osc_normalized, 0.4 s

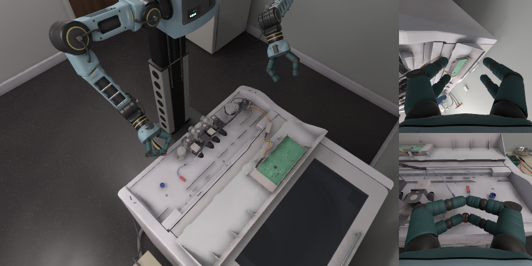R 388 -466 1038, 91 -4 -41, -3 -100 2, 0, tips 19 -6 109, 19 7 109, -19 11 110, -19 -12 110. L 525 64 1160, 72 -26 -64, 68 45 58, 60, tips 19 38 131, 19 -38 131, -19 -38 131, -19 38 131. Camera 776 -726 1902, -35 40 -84, 73 68 2

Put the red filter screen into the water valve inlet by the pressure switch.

[-0.164, 0.222, 0.016, 0.013, -0.406, 0.062, 1.00, 0.000, 0.000, 0.000, 0.000, 0.000, 0.000, 0.000, 0.000, 0.000, 0.000, 0.000, 0.000, 0.000, 0.000, 0.000, 0.000, 0.000, 0.000, -0.08, 0.000, 0.000, 0.000, 0.000, 0.000, 0.000, 0.000, 0.000, 0.000, 0.000, 0.000, 0.000]
